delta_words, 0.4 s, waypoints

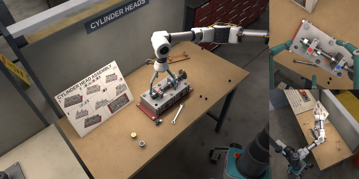R 61 948 854, -3 100 -2, 75 3 66, 155, tips 0 -84 199, 73 42 200, -73 42 200. Base. Camera 1952, -8 75 66, 99 10 0

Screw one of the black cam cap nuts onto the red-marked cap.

R right 77 up 14 away 2 ccw 24 close 36t500520500i484490500m516490500 B500500500
